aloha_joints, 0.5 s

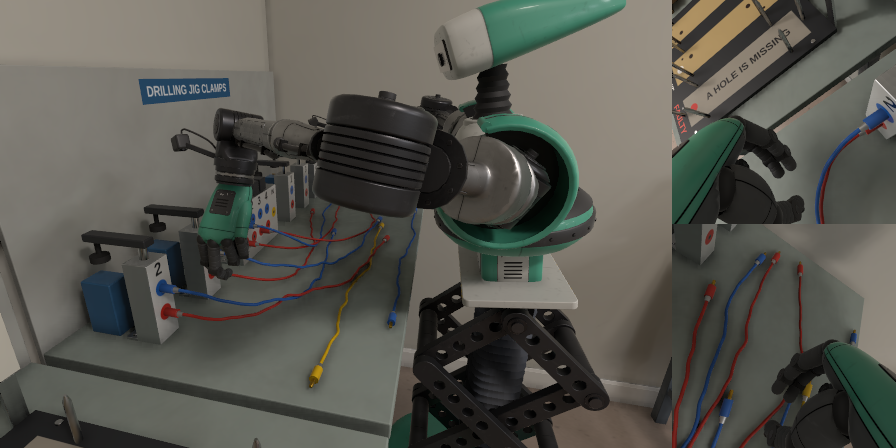R joints 121 71 -106 125 -94 109 -32, 401 -302 1002, 7 24 -97, -11 -96 -25, 25, tips 15 27 124, 24 67 125, 6 66 125, -10 40 66, -22 39 60. L joints 130 60 -116 111 -87 96 -43, 467 268 1019, 6 -37 -93, -2 -93 37, 25, tips 15 -27 124, 24 -66 125, 6 -67 125, -10 -40 66, -22 -39 60. Torso joints 245. Base. Camera 138 804 1310, 24 -91 -35, -97 -25 0
[2.276, 1.054, -2.030, 1.941, -1.524, 1.680, -0.754, 0.26, 0.015, -0.027, 0.124, 0.024, -0.066, 0.125, 0.006, -0.067, 0.125, -0.010, -0.040, 0.066, -0.022, -0.039, 0.060, 2.104, 1.244, -1.844, 2.175, -1.647, 1.909, -0.566, 0.26, 0.015, 0.027, 0.124, 0.024, 0.067, 0.125, 0.006, 0.066, 0.125, -0.010, 0.040, 0.066, -0.022, 0.039, 0.060, 0.245, 0.000, 0.000, 0.000]

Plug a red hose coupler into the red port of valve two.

[2.403, 1.036, -1.962, 2.153, -1.443, 1.732, -0.885, 0.25, 0.015, -0.027, 0.124, 0.024, -0.067, 0.125, 0.006, -0.067, 0.125, -0.010, -0.040, 0.066, -0.022, -0.039, 0.060, 2.083, 1.158, -1.897, 2.175, -1.484, 1.977, -0.103, 0.26, 0.015, 0.026, 0.124, 0.024, 0.067, 0.125, 0.006, 0.066, 0.125, -0.010, 0.040, 0.066, -0.021, 0.039, 0.060, 0.247, 0.000, 0.000, 0.000]
